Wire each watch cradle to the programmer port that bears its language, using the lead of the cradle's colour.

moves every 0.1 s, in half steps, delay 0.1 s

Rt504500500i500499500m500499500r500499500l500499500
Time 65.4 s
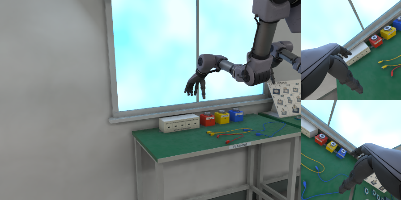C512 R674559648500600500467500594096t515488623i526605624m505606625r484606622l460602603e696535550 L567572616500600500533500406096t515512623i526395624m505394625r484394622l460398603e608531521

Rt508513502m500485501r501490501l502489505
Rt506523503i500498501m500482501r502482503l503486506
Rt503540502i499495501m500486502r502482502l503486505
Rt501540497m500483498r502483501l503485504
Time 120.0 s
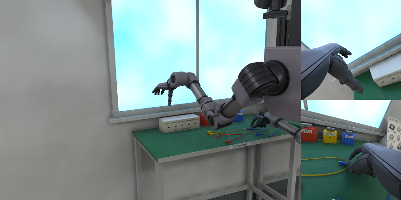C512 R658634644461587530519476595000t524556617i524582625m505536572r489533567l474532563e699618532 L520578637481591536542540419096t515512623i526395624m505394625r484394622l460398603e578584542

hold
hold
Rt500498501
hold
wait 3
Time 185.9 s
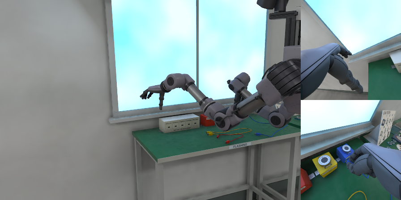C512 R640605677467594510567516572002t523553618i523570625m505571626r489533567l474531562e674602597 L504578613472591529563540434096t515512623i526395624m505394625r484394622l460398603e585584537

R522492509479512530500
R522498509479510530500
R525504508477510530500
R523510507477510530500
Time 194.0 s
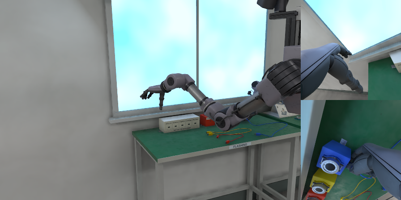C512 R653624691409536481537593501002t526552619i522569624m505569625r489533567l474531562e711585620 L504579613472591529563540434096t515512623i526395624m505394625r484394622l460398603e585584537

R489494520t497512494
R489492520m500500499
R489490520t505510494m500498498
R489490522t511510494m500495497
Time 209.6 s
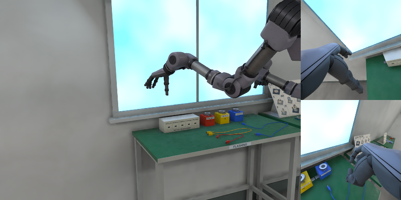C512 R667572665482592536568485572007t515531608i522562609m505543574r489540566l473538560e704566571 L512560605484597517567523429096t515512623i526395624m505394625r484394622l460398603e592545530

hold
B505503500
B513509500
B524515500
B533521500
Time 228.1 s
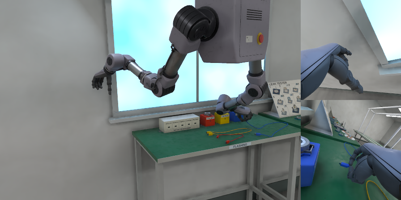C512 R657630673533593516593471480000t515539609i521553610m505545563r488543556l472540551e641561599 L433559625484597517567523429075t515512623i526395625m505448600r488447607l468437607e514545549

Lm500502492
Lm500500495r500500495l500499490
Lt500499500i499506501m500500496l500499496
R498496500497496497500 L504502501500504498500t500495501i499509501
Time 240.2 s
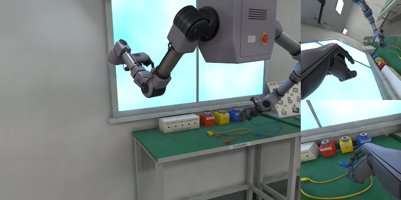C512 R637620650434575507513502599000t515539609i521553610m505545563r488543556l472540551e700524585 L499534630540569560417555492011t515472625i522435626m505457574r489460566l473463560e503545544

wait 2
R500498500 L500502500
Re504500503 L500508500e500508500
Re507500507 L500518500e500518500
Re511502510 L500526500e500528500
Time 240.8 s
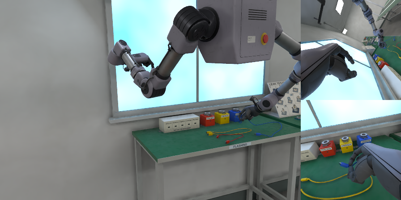C512 R637620650434575507513502599000t515539609i521553610m505545563r488543556l472540551e700523586 L499535630540569560417555492011t515472625i522435626m505457574r489460566l473463560e503546544

R500498500e512500514 L500530500e500532500
Re514500516 L500536500e500538500
Re513498522 L500538500e500540500
Rt503515492i499487491e511494526 L500540500e500540500
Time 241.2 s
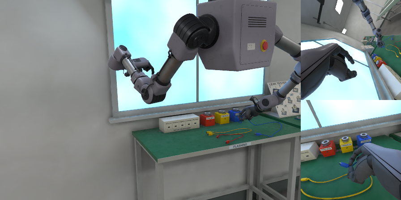C512 R637620650434575507513502599000t515539609i521553610m505545563r488543556l472540551e702524588 L499542629540569560417555492011t515472625i522435626m505457574r489460566l473463560e503552544

Rt503514492i499488492e508492529 L500538500e500538500
Re506490533 L500536500e500536500
R500502500e501488534 L500530500e500530500
Re498490532 L500524500e500524500
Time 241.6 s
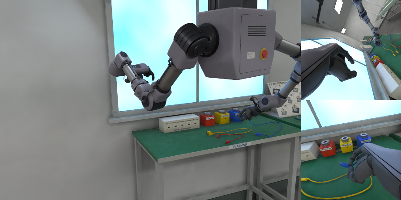C512 R637620650434575507513502599000t515539610i521553610m505545563r488543556l472540551e704522594 L499550629540569560417555492011t515472625i522435626m505457574r489460566l473463560e503560544

L500514500e500516500
L500506500
hold
hold
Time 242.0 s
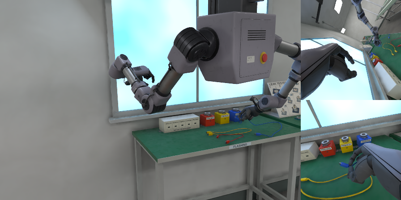C512 R637620650434575507513502599000t515539610i521553610m505545563r488543556l472540551e704520599 L499552630540569560417555492011t515472625i522435626m505457574r489460566l473463560e503564544

R501498508500504502500
R504494519499510504500
R506488533497520506500
R508484543495528507500
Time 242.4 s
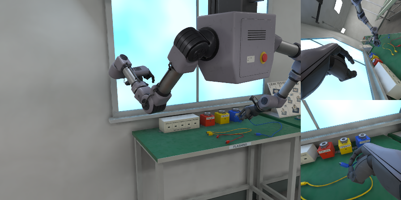C512 R637620653433574510518503598000t515539610i521553610m505545563r488543556l472540551e704520599 L499552629540569560417555492011t515472625i522435626m505457574r489460566l473463560e503564544

R513480552495534509500
R515480554494536511500
R519480555494538511500t503515491i499487491
R520482549494538511500t503517490i499485489
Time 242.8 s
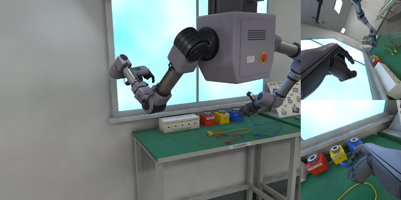C512 R640615664432569523540510591000t515539610i521553610m505545563r488543556l472540551e703520600 L499552630540569560417555492011t515472625i522435626m505457574r489460566l473463560e503564544

R522484543494538511500t504520488i499483487
R523488539494540513500t504519488i499483488
R524490531492538513500t503517490i499485490m500501499
R523492525492538513500t503515491i499487491
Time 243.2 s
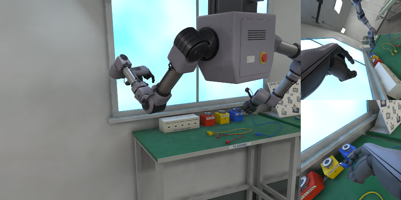C512 R644612674434565538562518576000t515539610i521552610m505545563r488543556l472540551e703521600 L499552630540569560417555492011t515472625i522435626m505457574r489460566l473463560e503564544

R523494523492538511500t504518489i499485490
R522498517490538513500t505516490i499486489
R521500507488538513500t505518489i499484488
R520500505488538513500t506519487i499483486
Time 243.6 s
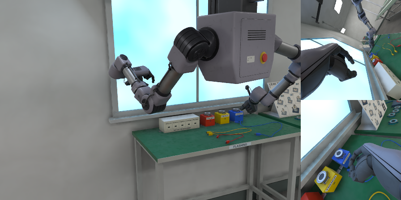C512 R649611678440562550577529556000t513544607i521548608m505546562r488543556l472540551e703523599 L499552629540569560417555492011t515472625i522435626m505457574r489460566l473463560e503564544

R516502500488536513500t505511495i499490494m500499501
R513506492486536512500t504494504i501506505m500498504r500499503l500499503
R510506487486536512500m500498507r500498506l501498505
R508506485486536512500m500499508r500498507l501498506
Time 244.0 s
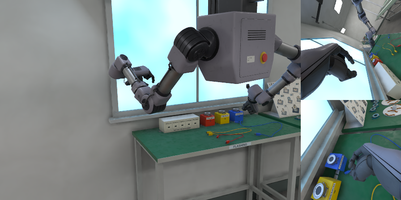C512 R653612678449562559586541531000t512548606i521545607m505544565r488542557l472540552e703524599 L499552629540569560417555492011t515472625i522435626m505457574r489460566l473463560e503564544

R505506480486534514500t503495502i500505502m500500506r500499506l500499505
R501506476484534514500i501506502m500500504r500499504
R497506473484534514500m500500503l500500502
R492506469484536514500t502494502r500500502
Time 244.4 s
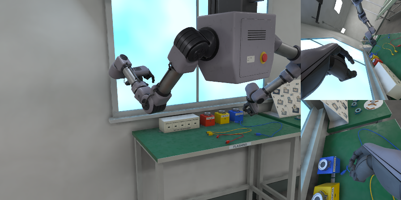C512 R654614674458564564586551504000t512547606i521546607m505543572r489540565l473538558e702525599 L499552630540569560417555492011t515472625i522435626m505457574r489460566l473463560e503564544

R488504466486536514500i500506503r500500501
R487502464486534514500i501507503
R484500466488534515500t502494502
R482498465488534515500t502493502
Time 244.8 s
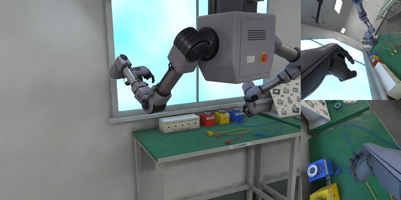C512 R652614667468567567578559478000t511546606i521547607m505543574r489540566l473538559e702528598 L499552629540569560417555492011t515472625i522435626m505457574r489460566l473463560e503564544

R479498463488536515500t501494502
R480494467490536515500t501495501i500505502
R478494469492536515500t501500499m500500498r500500498l500500498
R480492469494536515500t502510495i499491494m500500497r500500497
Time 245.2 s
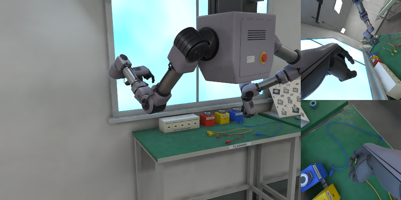C512 R648614659478569569562564455000t512541607i521552609m505543574r489540566l473538559e701531597 L499552629540569560417555492011t515472625i522435626m505457574r489460566l473463560e503564544

R478492471494538515500t505518489i499483487m500500497r500500497l500500498
R481490475496536514500t506522485i499480483m500500497r500500497l500500498
R479490479496538514500t505514491i499487490m500500497r500500497l500500498
R481492479498538514500t501490506i501509506m500500497r500500497l500500498
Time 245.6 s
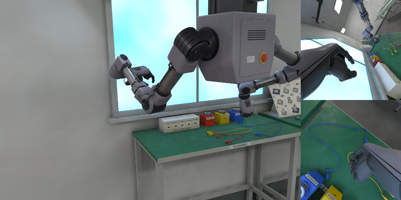C512 R644612654490570571541568439000t512552601i521541601m505544570r489540562l473538556e700534596 L499552630540569560417555492011t515472625i522435626m505457574r489460566l473463560e503564544

R480492481500536514500t501487507i501513509m500500497r500501498l500501498
R484492484500536514500t501488506m500500501r500501501l500500501
R485492488500538514500t501491504m500500504r500500503l500500502
R485492490500538514500t501495502i501505502m500500503
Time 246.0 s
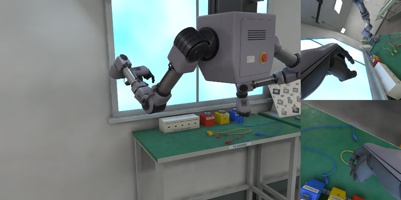C512 R641610650502569572516571431000t511544605i521550608m505543568r489541560l473538555e699537594 L499552629540569560417555492011t515472625i522435626m505457574r489460566l473463560e503564544

R485494490500538514500t502504498i500496497r500500501
R485496490500538514500t503515492i499486491m500500499r500501499l500500499
R487498494500538514500t505521486i499481484m500500497r500501497l500500498
R485498494502536514500t504517489i499484488m500500497
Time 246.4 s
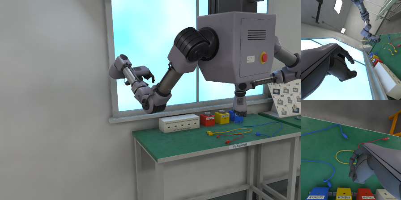C512 R639609648515570570489571431000t512545605i521549607m505544570r489541562l473538556e699537596 L499552630540569560417555492011t515472625i522435626m505457574r489460566l473463560e503564544

R486498496502536514500t504507496i500493495m500500497r500501497l500500498
R486500496500538514500t501487507i501512509m500500497r500501497l500501498
R488502498500538514500m500500501r500500501l500501500
R486502500500536514500t500489506i501510506m500500504r500498504l500500503
